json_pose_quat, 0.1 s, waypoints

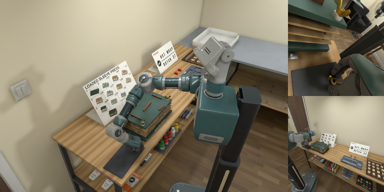R 420 25 20, 0 0 -100, -89 -46 0, 25, tips 15 27 124, 24 67 126, 6 67 125, -10 40 66, -22 39 59. Base. Camera 157 810 1062, 20 -76 -61, -97 -25 0
{"arm": {"position": [0.420, 0.025, 0.020], "rotation": [0.001, 0.853, -0.521, -0.001], "gripper": 0.025, "thumb": [0.015, 0.027, 0.124], "index": [0.024, 0.067, 0.126], "middle": [0.006, 0.067, 0.125], "ring": [-0.010, 0.040, 0.066], "little": [-0.022, 0.039, 0.059]}, "base": [0.000, 0.000, 0.000]}

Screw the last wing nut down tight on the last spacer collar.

{"arm": {"position": [0.420, 0.025, 0.018], "thumb": [0.016, 0.027, 0.124], "middle": [0.005, 0.066, 0.125], "ring": [-0.010, 0.040, 0.067], "little": [-0.021, 0.039, 0.059]}}
